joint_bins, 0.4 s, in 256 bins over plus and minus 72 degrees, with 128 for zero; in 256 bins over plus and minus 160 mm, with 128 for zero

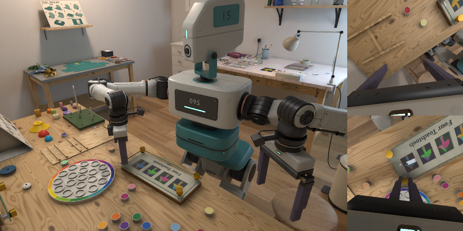R joints 96 44 -83 114 -82 98 -69, 401 -170 51, 0 0 -100, 65 76 0, 22. L joints 138 80 -114 114 -72 108 0, 346 394 126, -1 -1 -100, -58 -82 2, 128. Torso joints 192. Base. Camera 907 479 617, -71 -55 -43, -60 80 -3

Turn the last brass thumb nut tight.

132 128 123 128 130 125 211 24 128 128 128 128 128 128 128 255 127 128 128 128
